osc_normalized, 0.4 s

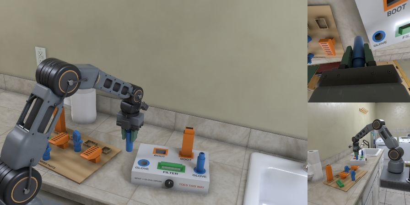R 514 -147 159, 0 0 -100, -1 -100 0, 28. Base. Camera -450 -578 809, 85 30 -42, 36 -93 6

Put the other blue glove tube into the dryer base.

[-0.108, -0.397, -0.043, 0.001, -0.004, -0.034, 0.63, 0.000, 0.000, 0.000]
